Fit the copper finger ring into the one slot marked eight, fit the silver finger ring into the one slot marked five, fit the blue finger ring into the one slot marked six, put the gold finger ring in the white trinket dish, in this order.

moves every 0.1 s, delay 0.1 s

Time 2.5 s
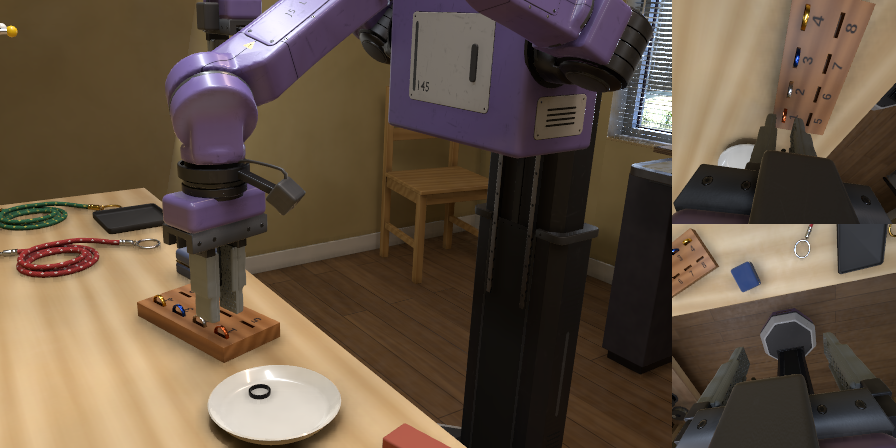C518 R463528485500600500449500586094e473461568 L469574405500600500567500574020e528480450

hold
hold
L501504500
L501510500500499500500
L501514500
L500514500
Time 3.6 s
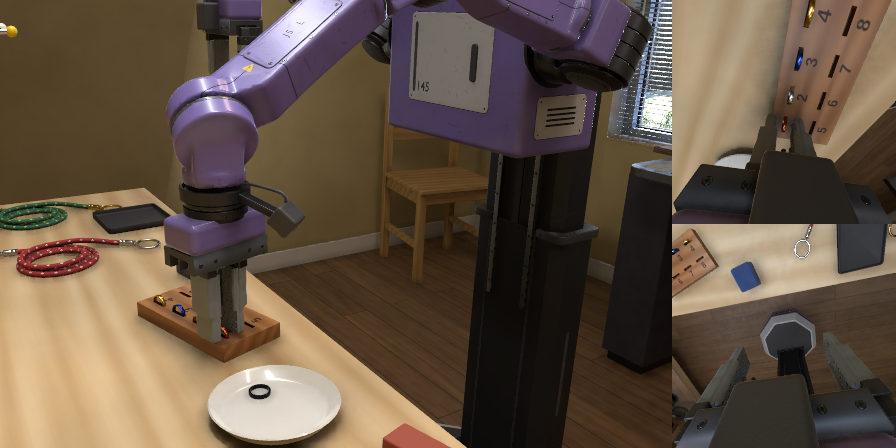C518 R463528485500600500449500586094e473461568 L469580405500600500567500574020e527484449

L500500501500500500480
hold
hold
L500500500
L501498500
L501491500
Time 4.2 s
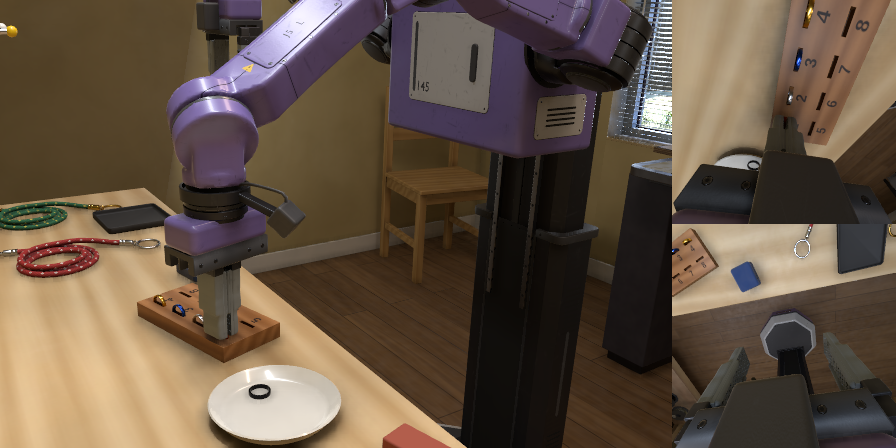C518 R463528485500600500449500586094e473461568 L469580405500600500567500574004e527484449

L499483503
L491478514
L483478529
L474485543
L469493551e492500522
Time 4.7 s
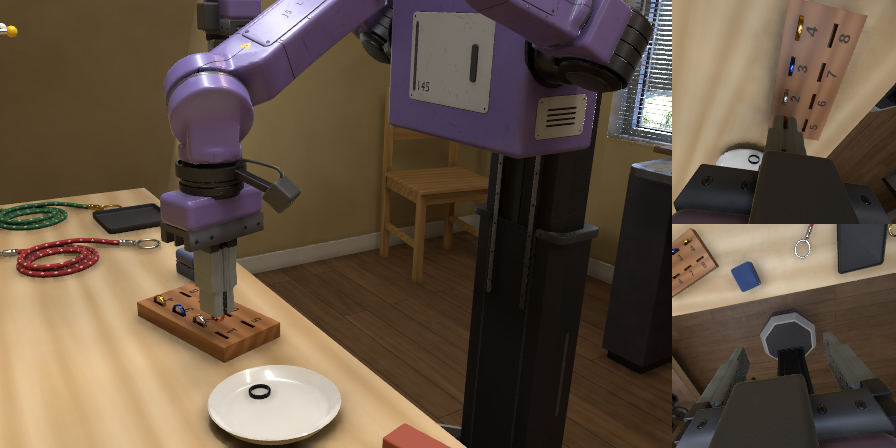C518 R463528485500600500449500586094e473461568 L467574409500600500567500574004e528480452

L468501552e492506515
L472506546e494508508
L481511532e496510501
L490514517e497510498
L496511506
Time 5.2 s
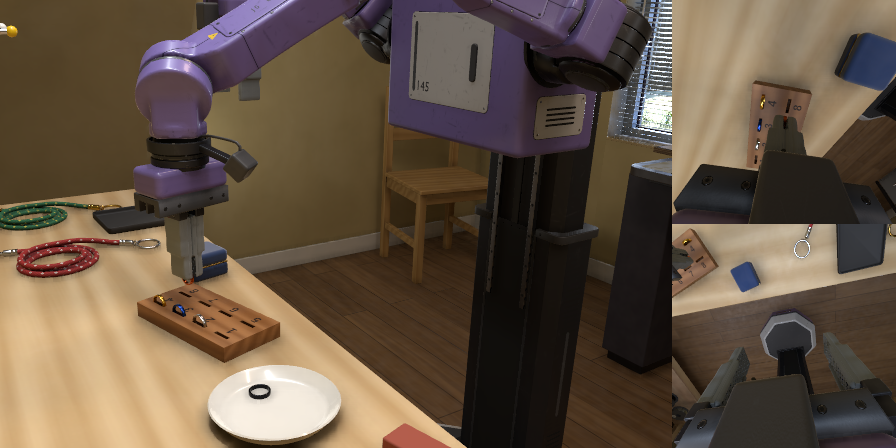C518 R463528485500600500449500586094e473461568 L455573429501600500567500574004e524482458

hold
hold
hold
L500500500
L500502500
L500505500
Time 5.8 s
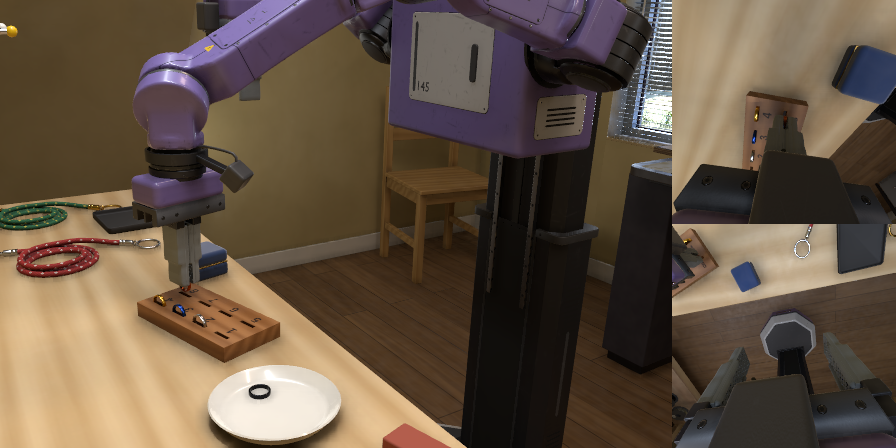C518 R463528485500600500449500586094e473461568 L454576431500600500567500574004e524484458

L500507500
L500508500
L500509501
hold
hold
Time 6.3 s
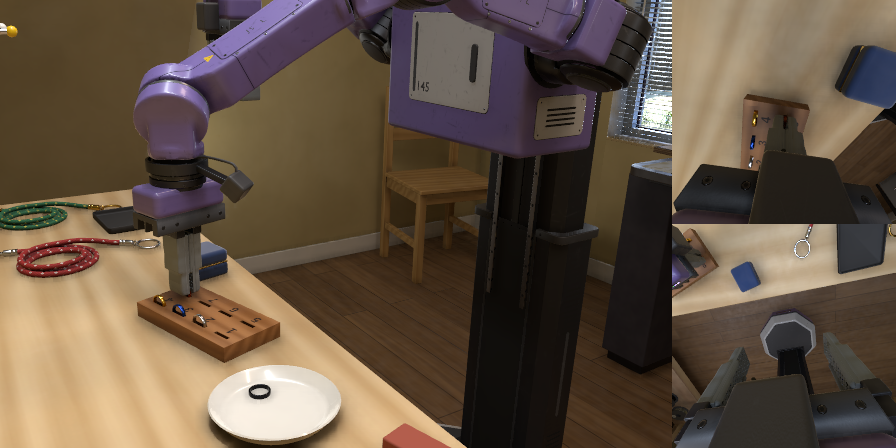C518 R463528485500600500449500586094e473461568 L454579431500600500567500574004e523485457

hold
L500500500
hold
L500500500500500501516
hold
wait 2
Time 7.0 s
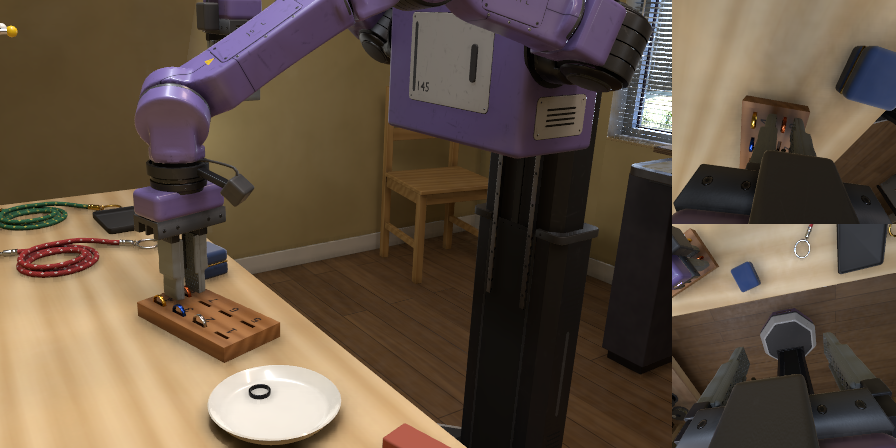C518 R463528485500600500449500586094e473461568 L454580431499600500567500574020e523485458

L500498500
L500491498
L501482494
L502481480
L504487466
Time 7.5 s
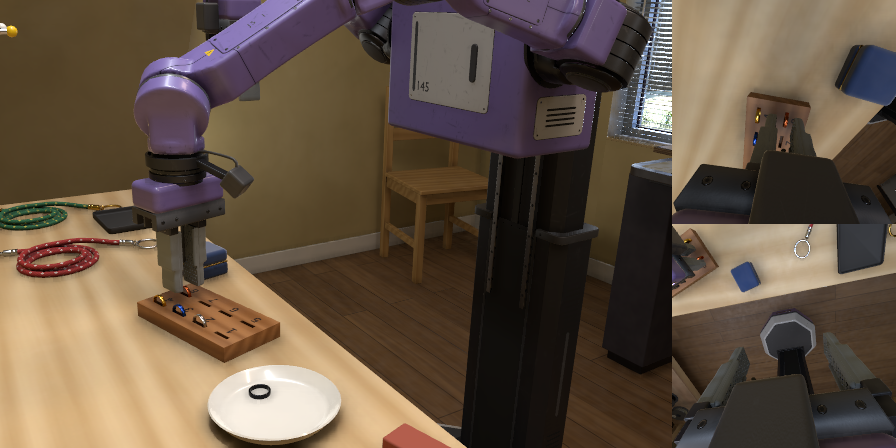C518 R463528485500600500449500586094e473461568 L454576430499600500567501574020e524484457

L504497463
L503504470
L501506484
L500503494
L500500500499500500500
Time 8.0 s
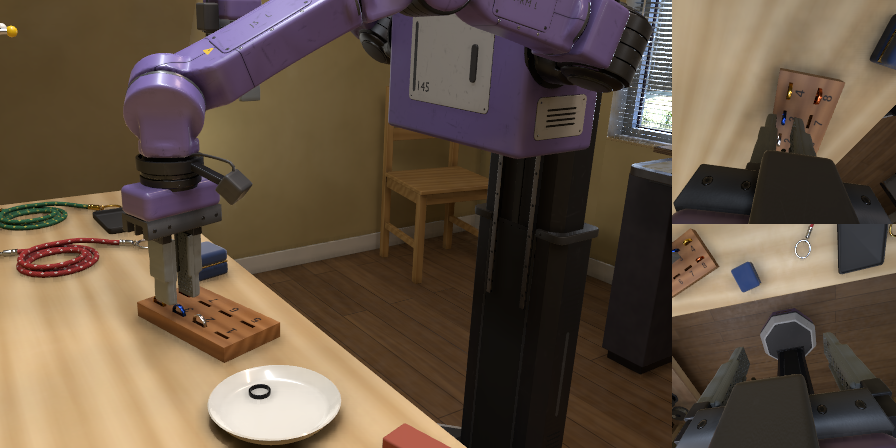C518 R463528485500600500449500586094e473461568 L455576418499600500567500574020e525487451

hold
hold
L508499493
L516498486
L521499482500500499500
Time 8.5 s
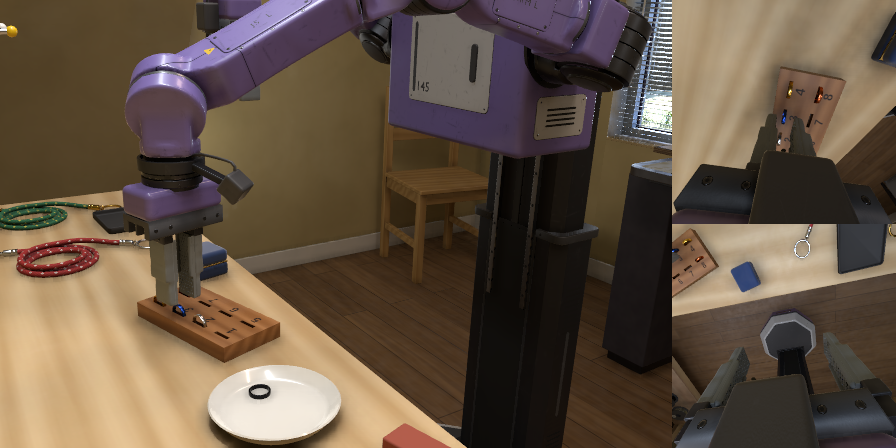C518 R463528485500600500449500586094e473461568 L456576417499600500567501574020e525487451

L520501484
L513501489
hold
hold
hold
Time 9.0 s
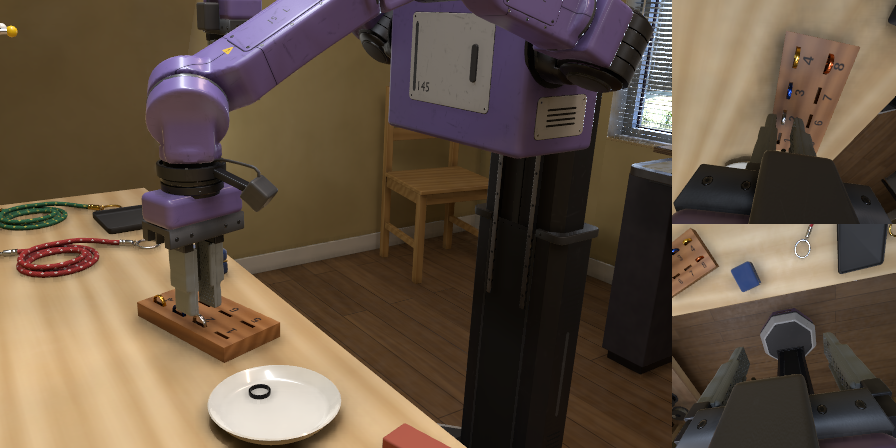C518 R463528485500600500449500586094e473461568 L462576411500600500567500574020e528483448

hold
L500504501
L500508500501499500500
L500511500
L500511500
L500508501
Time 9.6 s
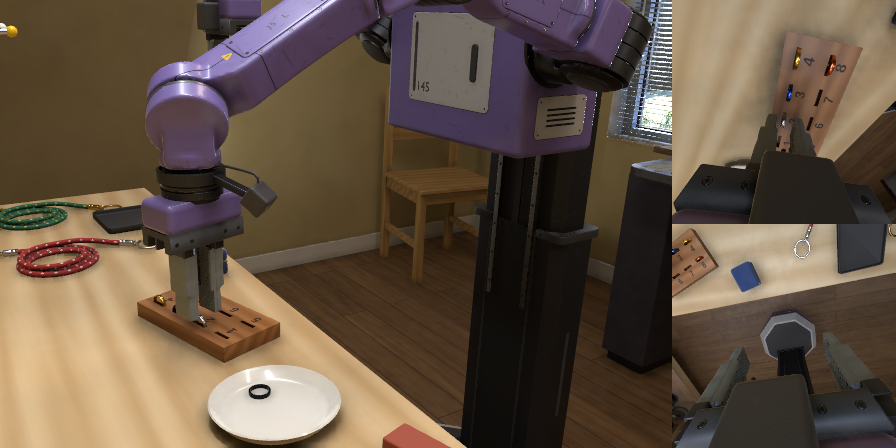C518 R463528485500600500449500586094e473461568 L462578411500600500566500575020e528485447

L500505500
hold
hold
hold
L500500500500500501480
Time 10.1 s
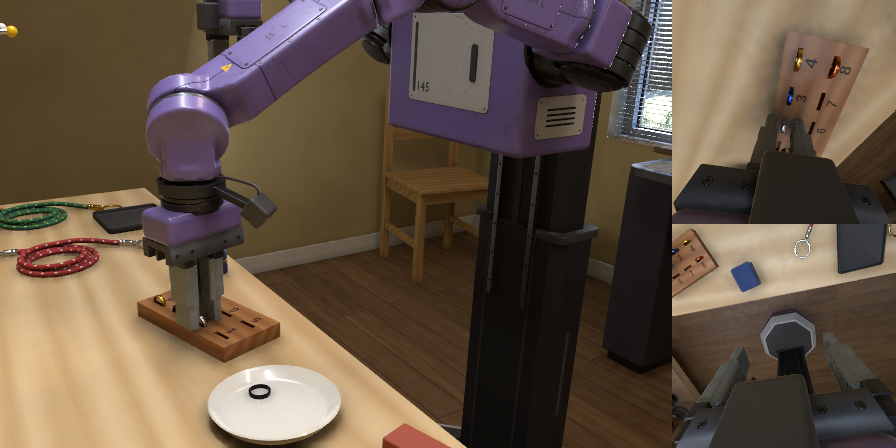C518 R463528485500600500449500586094e473461568 L462580411500600500566499575020e527486447

hold
hold
hold
L500496500
L500490500
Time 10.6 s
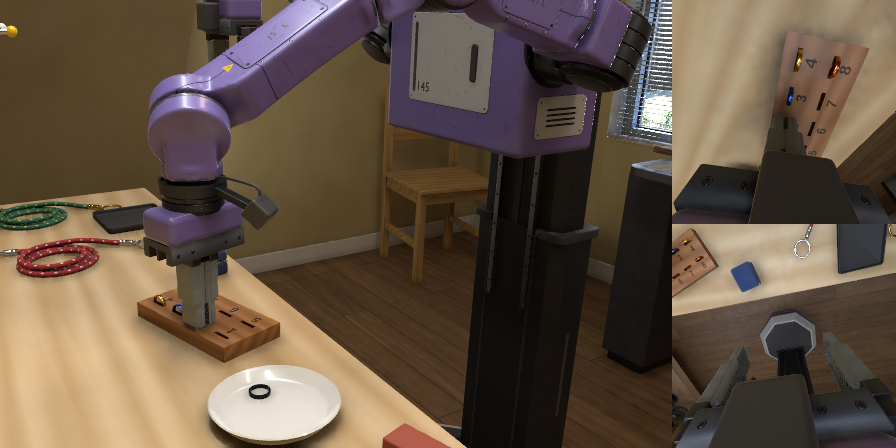C518 R463528485500600500449500586094e473461568 L462580411499600500566500575004e528486447

L506483501
L515477501
L527480502
L536490502500500499500
L534503502e511477504
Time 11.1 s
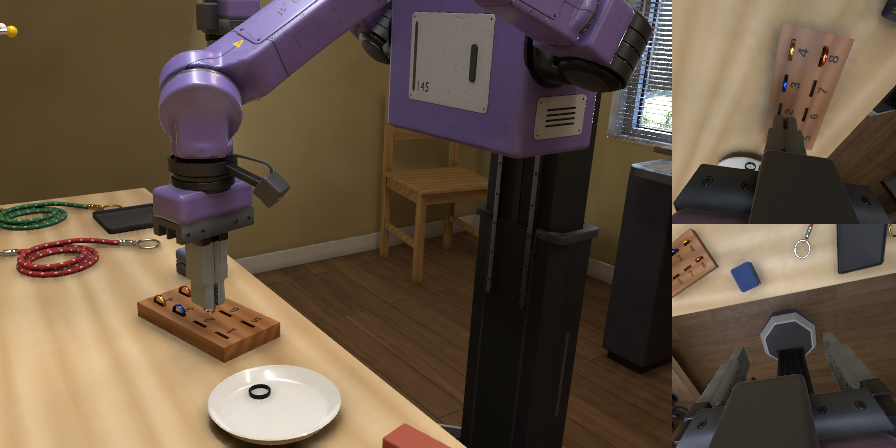C518 R463528485500600500449500586094e473461568 L466573411499600500566501575004e531478448

L523511501e504491503
L510512500
hold
L500503500
hold
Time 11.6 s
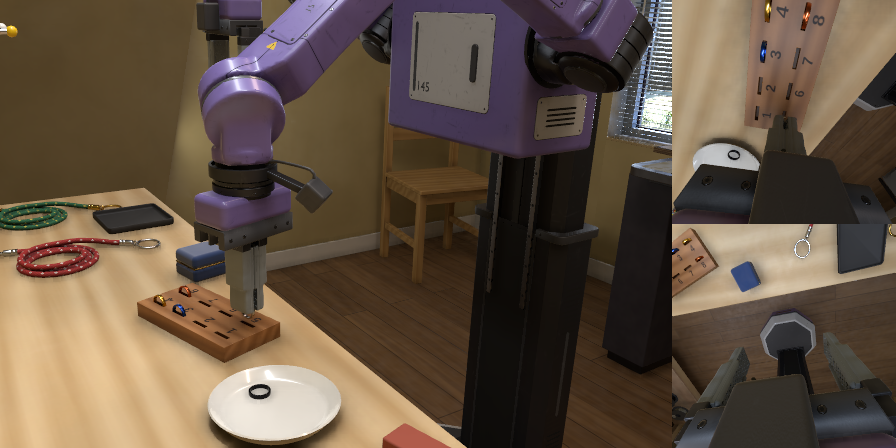C518 R463528485500600500449500586094e473461568 L475576412500600500566500575004e533473448

hold
L501501500
L500503500499501500500
L500506500
L500508500
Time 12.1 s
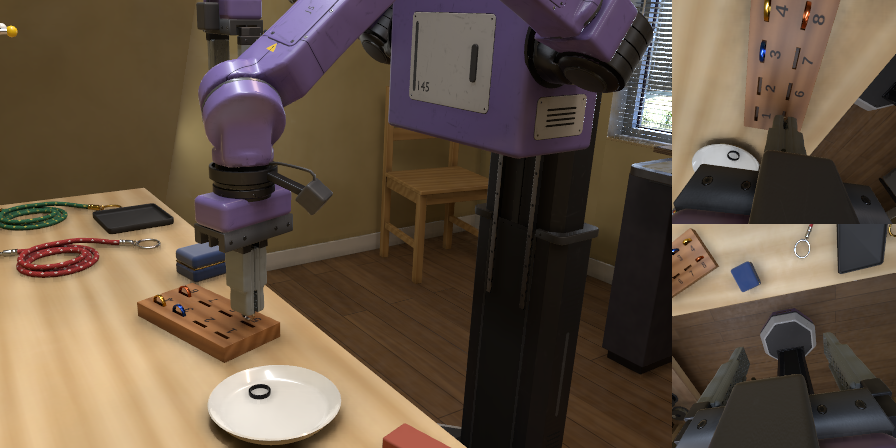C518 R463528485500600500449500586094e473461568 L475576412500600500566500575004e533473449

L500509500
L501509500
L500506500
L500503500
hold
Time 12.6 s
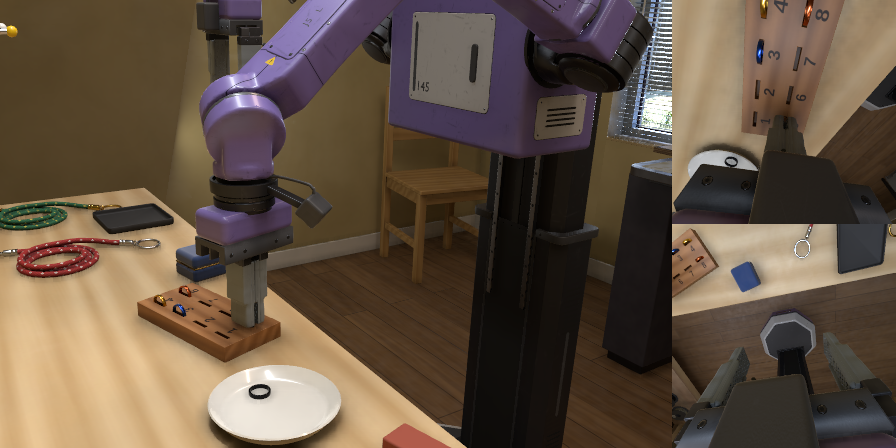C518 R463528485500600500449500586094e473461568 L475580412500600500567500574004e532475448

hold
hold
L500501500501500500516
hold
hold
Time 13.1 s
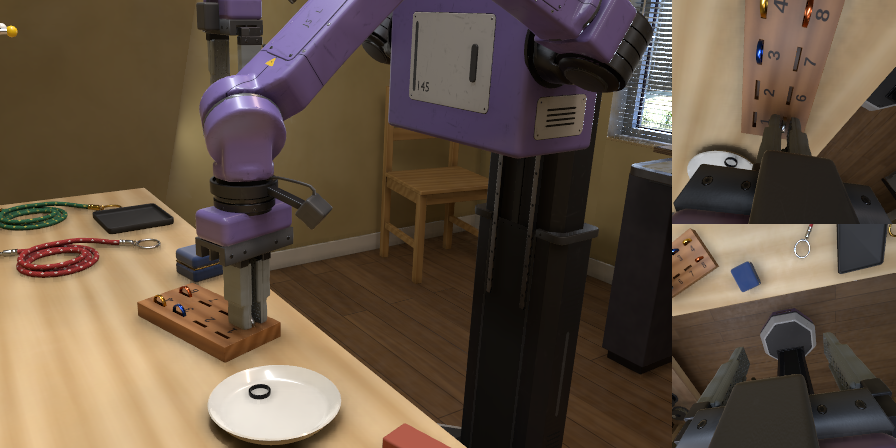C518 R463528485500600500449500586094e473461568 L475580412500600500567500574020e532475448

hold
L500494500
L499486501
L489481503
L473483508
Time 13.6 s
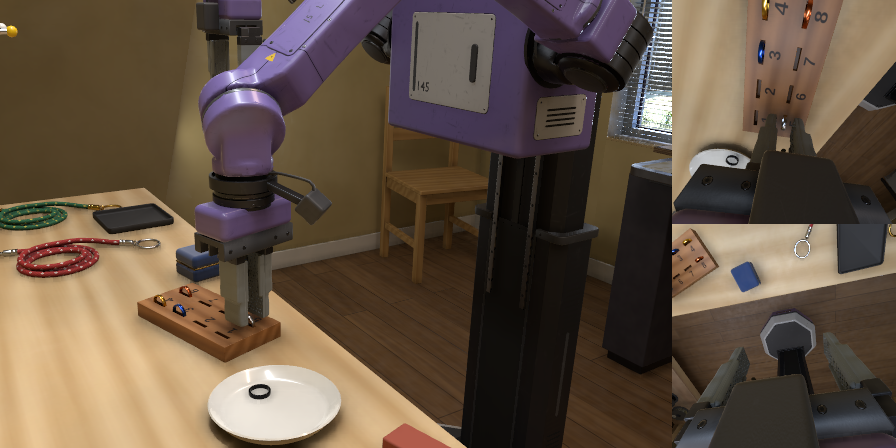C518 R463528485500600500449500586094e473461568 L475579412500600500567500574020e533474448

L459489512
L452496514
L457501512
L468505509
L482506505499499501500
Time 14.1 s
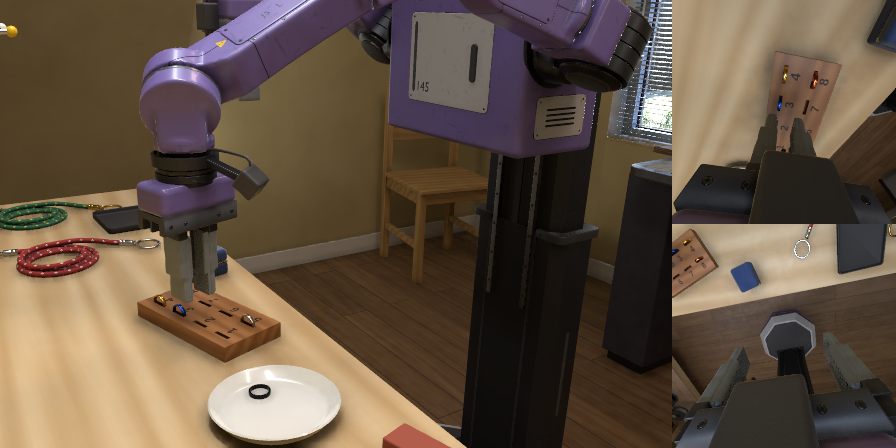C518 R463528485500600500449500586094e473461568 L458574417501600500567499574020e527483450

hold
L497502501
hold
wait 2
L501503500501500500500
L501507500
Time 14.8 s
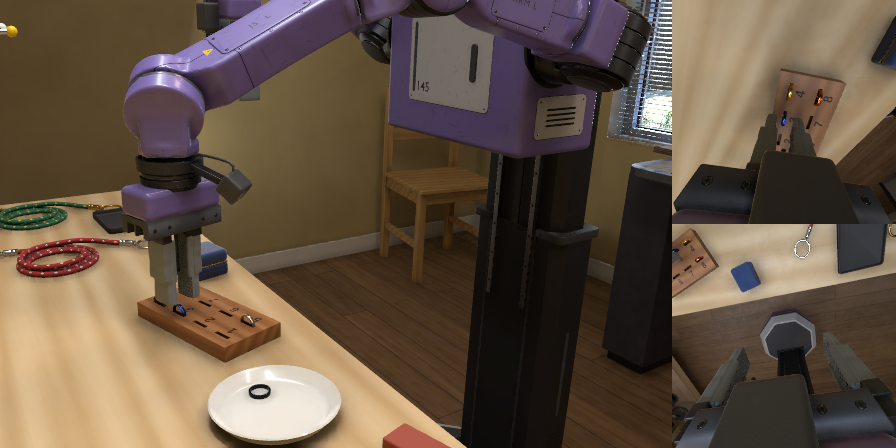C518 R463528485500600500449500586094e473461568 L455576418500600499566501575020e525488451

L501510500
L500511499
L500508499
L500505500
hold
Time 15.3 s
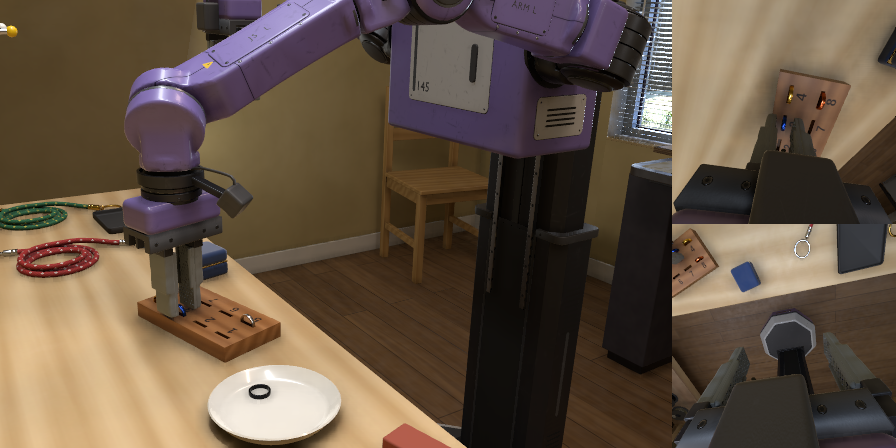C518 R463528485500600500449500586094e473461568 L455579417500600500566500575020e525490450

hold
L500500500
L500500500500500500480
hold
hold
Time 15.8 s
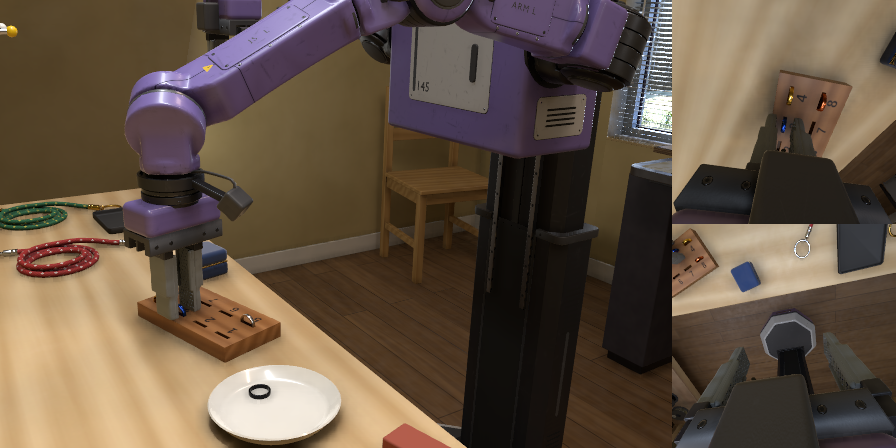C518 R463528485500600500449500586094e473461568 L455580418500600500566500575006e525490450

hold
L500499500
L500493500
L501486500
L510479500
L520477501
